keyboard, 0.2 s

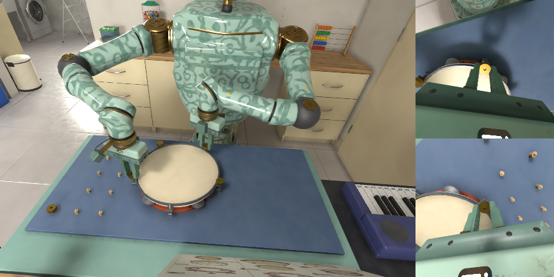R -209 524 479, 0 100 0, -94 0 34, 22. L 19 524 625, 0 100 -1, 86 0 -50, 22. Base. Camera 603, 3 62 78, 100 -5 0

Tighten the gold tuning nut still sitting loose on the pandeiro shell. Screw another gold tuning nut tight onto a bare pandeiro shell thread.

R> e23 x21 L> e19 x22
